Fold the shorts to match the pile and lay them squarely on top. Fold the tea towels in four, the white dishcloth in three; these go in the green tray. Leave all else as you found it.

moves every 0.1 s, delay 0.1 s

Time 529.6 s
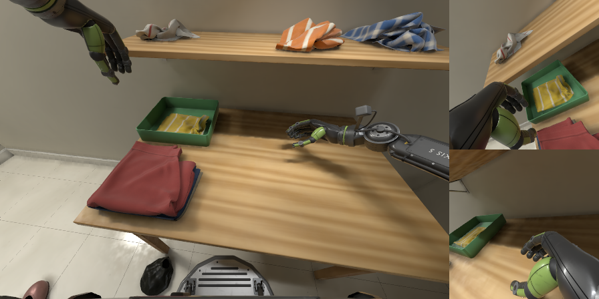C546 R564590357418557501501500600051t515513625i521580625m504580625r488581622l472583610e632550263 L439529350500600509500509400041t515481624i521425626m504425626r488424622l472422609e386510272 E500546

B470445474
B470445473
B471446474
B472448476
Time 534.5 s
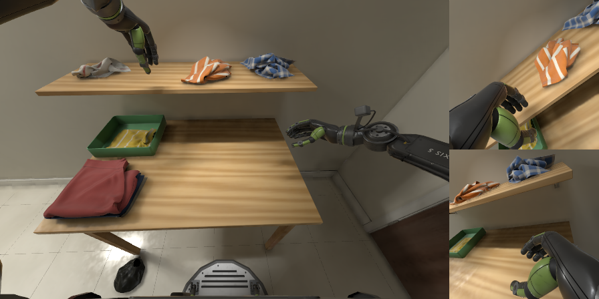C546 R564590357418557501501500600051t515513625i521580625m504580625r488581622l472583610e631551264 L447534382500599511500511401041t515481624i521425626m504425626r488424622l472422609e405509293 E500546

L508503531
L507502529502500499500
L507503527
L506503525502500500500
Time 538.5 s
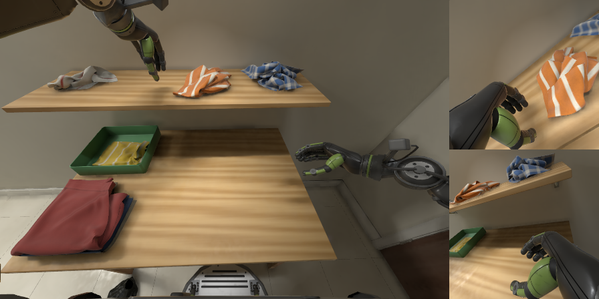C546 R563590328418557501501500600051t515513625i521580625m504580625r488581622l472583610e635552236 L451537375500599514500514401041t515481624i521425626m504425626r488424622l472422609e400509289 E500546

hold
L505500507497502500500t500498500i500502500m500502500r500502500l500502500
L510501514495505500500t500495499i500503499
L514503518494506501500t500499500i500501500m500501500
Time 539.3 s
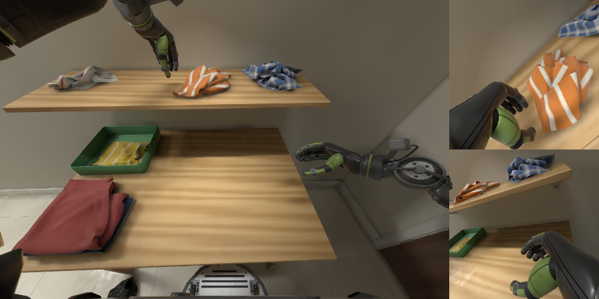C546 R563590328418557501501500600051t515513625i521580625m504580625r488581622l472583610e635552236 L460540386499600499487499401038t515479624i521427625m504427626r488426622l472424609e417512303 E500546

L514511516492507501500
L512512513494507501500
L511514511495506501500
L509514509496504501500
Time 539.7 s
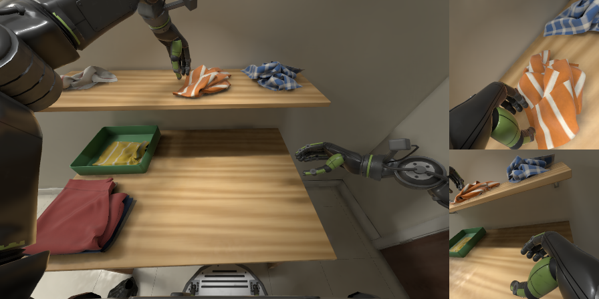C546 R562590328418557501501500600051t515513625i521580625m504580625r488581622l472583610e634552236 L466545392497599487477487404037t515479624i521427625m504427626r488426622l472424609e431517310 E500546

L508514507497503501500
L504508503
L500502500500501500500
hold
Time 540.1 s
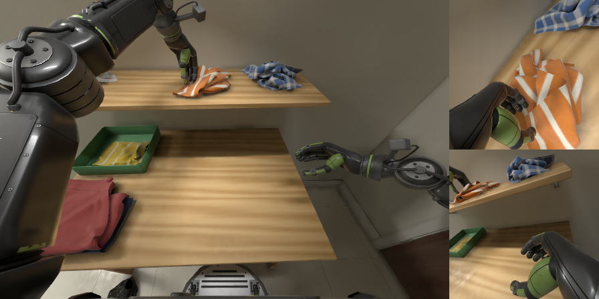C546 R562590328418557501501500600051t515513625i521580625m504580625r488581622l472583610e634552236 L469551395495598483473483405037t515479624i521427625m504427626r488426622l472424609e438520312 E500546

hold
hold
hold
L499500499
L499501498
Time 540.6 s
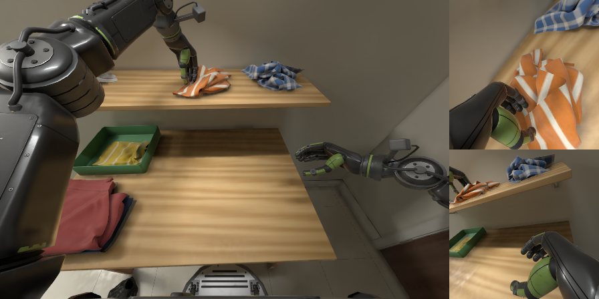C546 R562590328418557501501500600051t515513625i521580625m504580625r488581622l472583610e634552236 L469551395495599484473483405037t515479624i521427625m504427626r488426622l472424609e438520313 E500546

L498503498
L498503498
L498503498
L498503498
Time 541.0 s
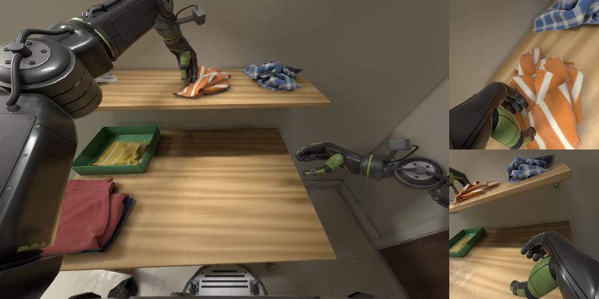C546 R562590328418557501501500600051t515513625i521580625m504580625r488581622l472583610e635552236 L469552395495599484473483405037t515479624i521427625m504427626r488426622l472424609e436521313 E500546

L498503498
L499503498
L499503499
L498503499
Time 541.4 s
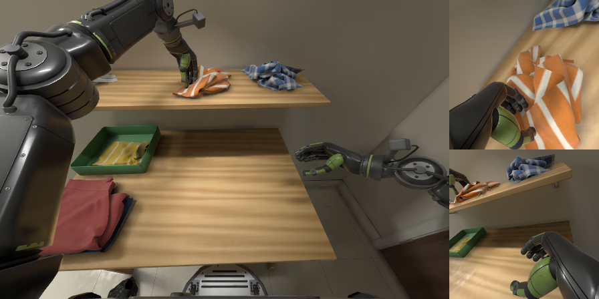C546 R562590328418557501501500600051t515513625i521580625m504580625r488581622l472583610e635552236 L469554395495599484473483405037t515479624i521427625m504427626r488426622l472424609e435521313 E500546

L499499499i501499500
hold
hold
L498499498
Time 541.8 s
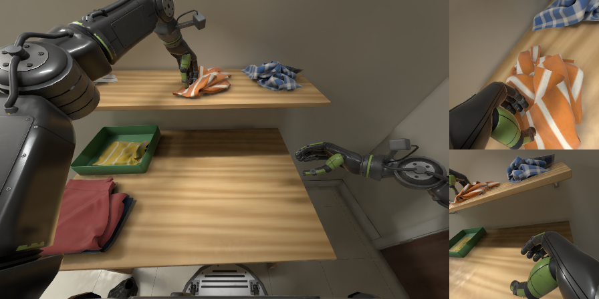C546 R562590328418557501501500600051t515513625i521580625m504580625r488581622l472583610e634552236 L469554395495599484473483405037t515479624i521427625m504427625r488426622l472424609e435521313 E500546

hold
hold
L499499497t500499500i500502500m500503500r500503500l500502500
L498500496t500496500i500505500m500505500r500505500l500505500
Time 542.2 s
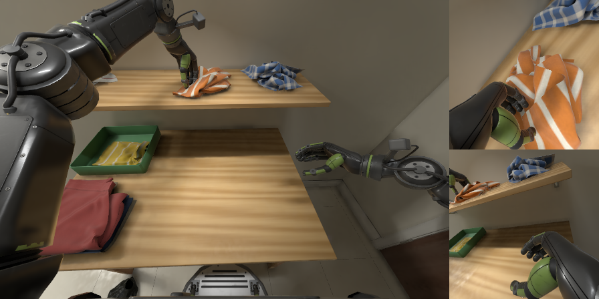C546 R562590328418557501501500600051t515513625i521580625m504580625r488581622l472583610e635552236 L469554395495599484473483405037t515479624i521427625m504427625r488426622l472424609e434521313 E500546

Lm500505500r500505500
L498500497t500496500i500505500m500505500r500505500l500505500
L499500496t500497500i500505500m500505500r500505500l500505500
L498500496t500497500i500505500m500505500r500506500l500505500
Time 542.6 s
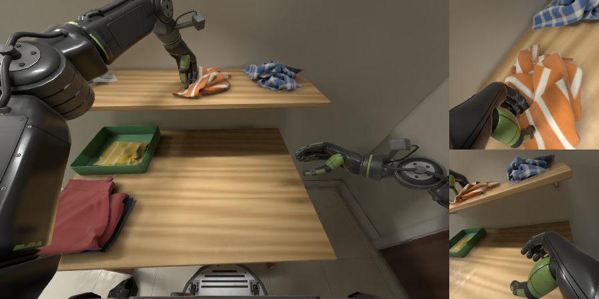C546 R562590328418557501501500600051t515513625i521580625m504580625r488581622l472583610e635552236 L468554394495599484473483405027t515475624i521433625m504433625r488432622l472430609e432521312 E500546

L498500496t500497500i500505500m500505500r500506500l500506500
L498500496t500497500i500505500m500505500r500506500l500506500
L498500496t500496500i500505500m500505500r500506500l500506500
L498500496t500496500i500505500m500506500r500506500l500506500
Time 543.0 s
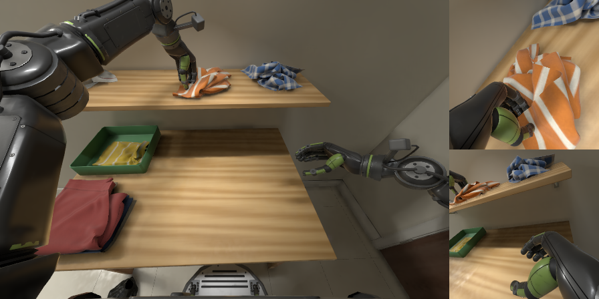C546 R562590328418557501501500600051t515513625i521580625m504580625r488581622l472583610e635552236 L468554393495599484473483405018t515472624i521439625m504439626r488440622l472437609e430521312 E500546

L498500496t500501500i500505500m500506500r500506500l501506500
L498500496t500503500i500505500m500506500r500506500l501506500
L498500496i500505500m500506500r500506500l500506500
Li500505500m500506500r500506500l500506500
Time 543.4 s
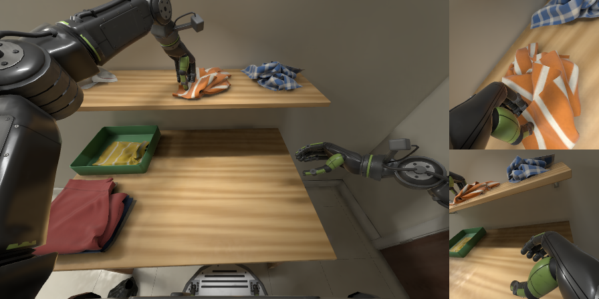C546 R562590328418557501501500600051t515513625i521580625m504580625r488581622l472583610e635552236 L468555392495599484473483405011t515471624i521445625m504446626r488446622l473444610e429521311 E500546

Li500505500m500506500r500505499l500505500
L499499498i500505499
Lt500495500i499502499m500502499
Lt501486497i499505498m500503498
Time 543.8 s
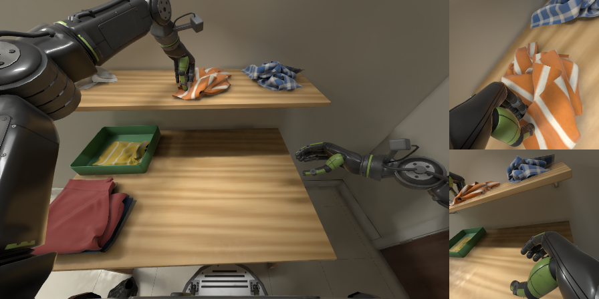C546 R562590328418557501501500600051t515513625i521580625m504580625r488581622l472583610e635552236 L468555391495599484473483405006t515473624i521451625m504453626r487453621l472450610e428521311 E500546

Lt502480495i499507497m501504497
Lt502480493i499510496m501506497
Lt501481494
hold
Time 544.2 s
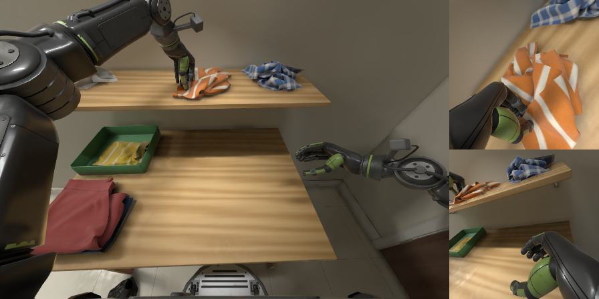C546 R562590328418557501501500600051t515513625i521580625m504580625r488581622l472583610e635552236 L468555391495599484473483405000t516467624i521452625m504453625r487453621l472451610e428521311 E500546

Lt501480493i499510496
L498496497i499511495
L498491496
L498488496t502479493
L498488495
